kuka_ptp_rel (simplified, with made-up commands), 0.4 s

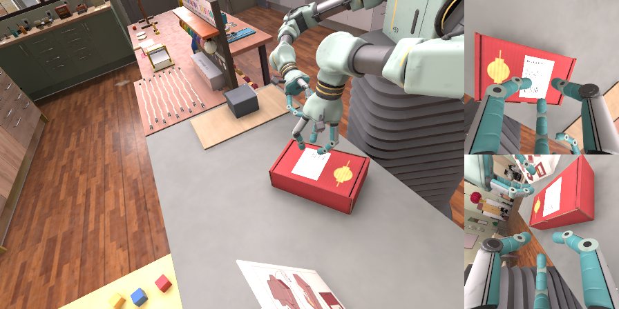R joints 70 32 -88 107 -66 39 -69, 397 92 138, -22 90 -38, 9 -37 -93, 40, tips 0 -28 146, 24 14 146, -24 14 146. L joints 119 58 -120 132 -124 88 58, 426 283 159, 26 5 -97, 95 17 26, 38, tips 0 27 147, 23 -14 147, -23 -13 147. Torso joints 388. Base. Camera 525 793 650, 17 -72 -68, -97 -1 -23

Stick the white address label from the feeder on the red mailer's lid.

R: PTP_REL {A1 -0.08, A2 0.03, A3 0.12, A4 -0.16, A5 0.14, A6 0.21, A7 -0.28}
R: GRIP(40.4)
L: PTP_REL {A1 5.88, A2 5.12, A3 -2.64, A4 -1.77, A5 2.39, A6 2.26, A7 -8.83}
L: GRIP(44.7)
L: SET_thumb({thumb_x 0.0, thumb_y 3.2, thumb_z 0.0})
L: SET_index({index_x 1.6, index_y -0.9, index_z 0.0})
L: SET_middle({middle_x -2.0, middle_y -1.2, middle_z 0.0})
